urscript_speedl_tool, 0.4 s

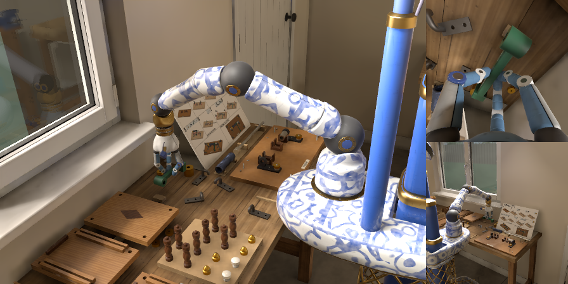R -193 817 1319, 0 100 0, -87 0 50, 7, tips 0 -21 146, 4 5 145, -6 5 144. Base. Camera 893, -2 47 88, 100 5 0

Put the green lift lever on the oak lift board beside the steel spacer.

speedl(in_tool([-0.190, -0.132, -0.058, 0.01, 0.01, 0.67]), a=5)
rq_move(220)
set_thumb([0.000, 0.000, 0.000])
set_index([0.000, 0.000, 0.000])
set_middle([0.000, 0.000, 0.000])
set_base([0.000, 0.000, 0.000])
